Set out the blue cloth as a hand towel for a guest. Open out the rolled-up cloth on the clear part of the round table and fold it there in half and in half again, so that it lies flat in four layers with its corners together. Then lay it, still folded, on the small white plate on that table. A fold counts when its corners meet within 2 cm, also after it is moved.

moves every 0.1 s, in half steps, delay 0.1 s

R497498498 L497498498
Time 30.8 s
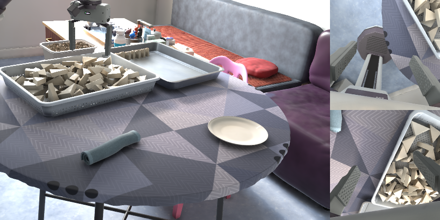C525 R451593537500600500402500520104e441511476 L347587555500600500598500480104e287494528

R509508482500490500500
R526526455500476500500
R541538436500466500500 L499500497
R542542430500462500500
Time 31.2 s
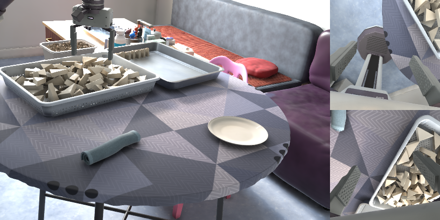C525 R456598530500600500400500506104e445514470 L347587555500600500598500480104e287494528

R541542431500462500500
R541542431501460498500e509516451
R543540432501462498500e503510454
R542540430499462497500
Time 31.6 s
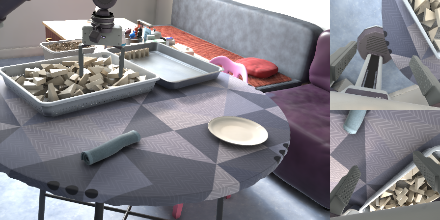C525 R465607516500600501402500478104e448518459 L347587555500600500598500480104e287494528

R542540430498462499500
R544542431500462500500
R543542432500462500500 L498498499
R543542432498462499500
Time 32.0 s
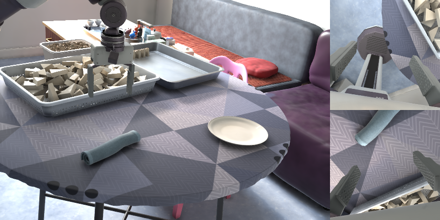C525 R474616502499600501412499453104e450524449 L347587555500600500598500480104e287494528

R544540431499462497500
R541540431501462498500
R541540431501462498500
R543540432498460499500
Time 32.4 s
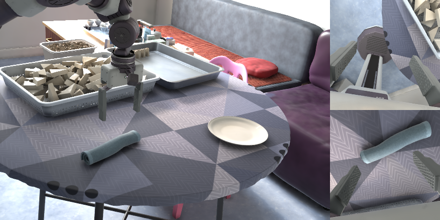C525 R483625488499600501428500431104e450527442 L347587555500600500598500480104e287494528

R532528449498470499500
R514514474
hold
hold
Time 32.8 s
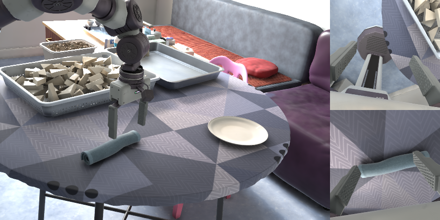C525 R487629482499600500438500422104e450529441 L347587555500600500598500480104e287494528

R498496499
R497506498
R486542491
R477576488
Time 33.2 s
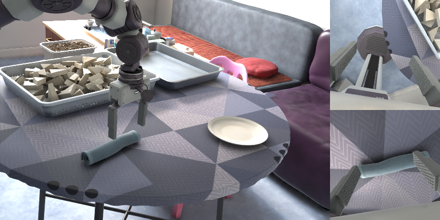C525 R487633481500600500437500422104e451530440 L347587555500600500598500480104e287494528

R479584492
R486566500
R485532509
R480500513
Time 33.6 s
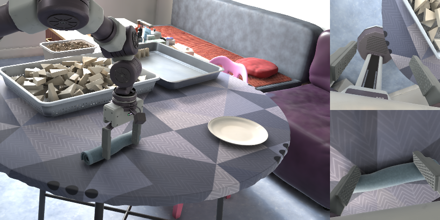C525 R483646481499600500437500422104e455537440 L347587555500600500598500480104e287494528

R476482516
R476478516
R473484516
R472490518
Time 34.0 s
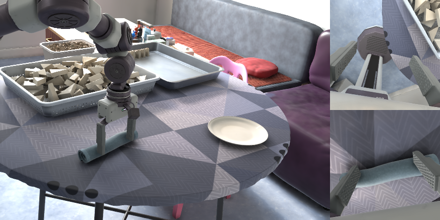C525 R479643485500600500437500422104e454536440 L347587555500600500598500480104e287494528

R471494520
R473494521
R474482519
R476468516
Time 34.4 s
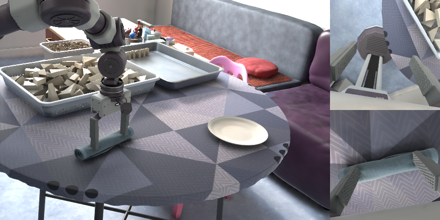C525 R474642489500600500437500422104e455536441 L347587555500600500598500480104e287494528

R480450513
R481438512
R482434510
R483440508e477464502
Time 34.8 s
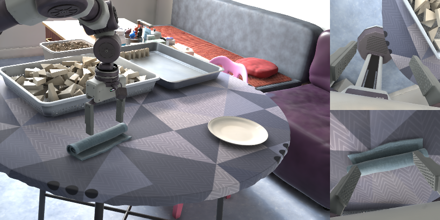C525 R470630492500600500437500422104e451530441 L347587555500600500598500480104e287494528

R489462507
hold
hold
hold
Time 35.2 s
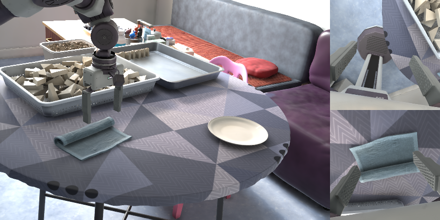C525 R469626493500600500437500422104e449527441 L347587555500600500598500480104e287494528

hold
hold
hold
R497496498
